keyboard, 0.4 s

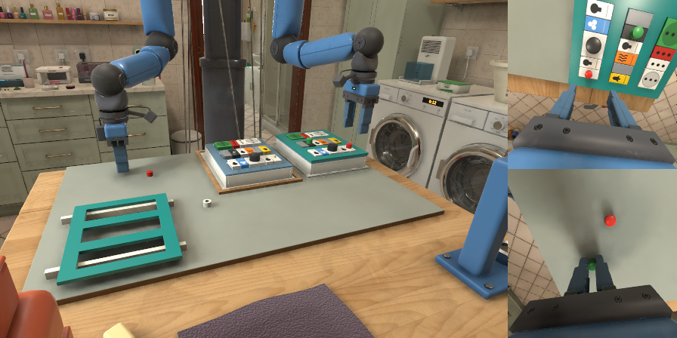R -342 353 781, 0 100 0, 35 0 -94, 17. L 297 262 888, 0 100 -1, -35 1 94, 58. Base. Camera 386, 1 41 91, 100 -2 0

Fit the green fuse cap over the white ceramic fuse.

R> d41 r58 w5 x9
